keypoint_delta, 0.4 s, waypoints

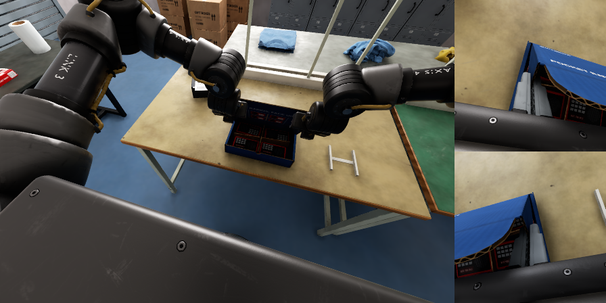R 275 455 408, 16 81 56, 95 3 -31, 2. L 25 455 481, 16 81 57, 97 -3 -22, 2. Base. Head 17 56. Camera 621, 0 83 56, 100 0 0

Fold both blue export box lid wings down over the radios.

R494532471483478531526479519 L492532472503479525512479524
